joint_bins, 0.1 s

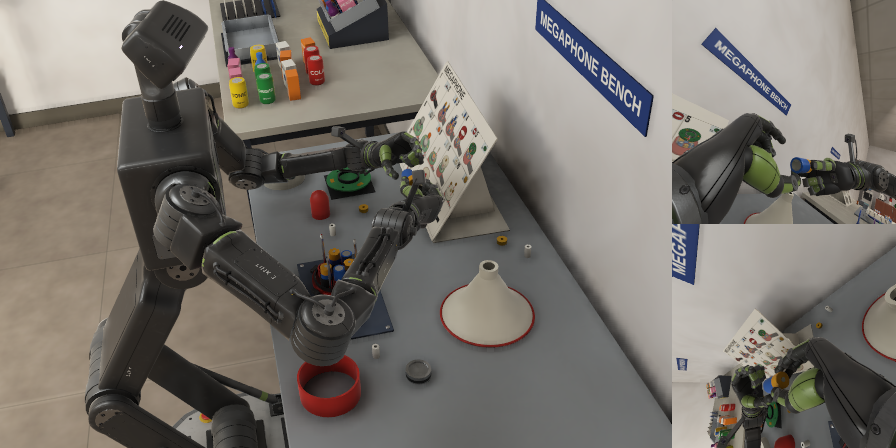R joints 63 51 -75 112 73 -19 110, 497 -22 246, -4 100 -6, 89 1 -46, 18, tips 16 29 125, 25 62 126, 6 62 125, -10 43 56, -22 42 51. L joints 20 25 -22 93 142 -38 -43, 501 53 250, -1 -100 0, -77 0 -64, 34, tips 15 -13 124, 15 -80 125, 6 -43 75, -10 -41 66, -21 -39 60. Torso joints 454. Base. Camera 166 -1356 1163, 10 80 -59, 98 -18 -8

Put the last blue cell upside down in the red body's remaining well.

126 129 130 129 125 128 134 9 128 128 128 128 128 128 128 128 128 128 128 128 128 128 128 128 128 128 128 128 128 128 90 128 128 128 128 128 128 128 128 128 128 128 128 128 128 128 128 128 128 128
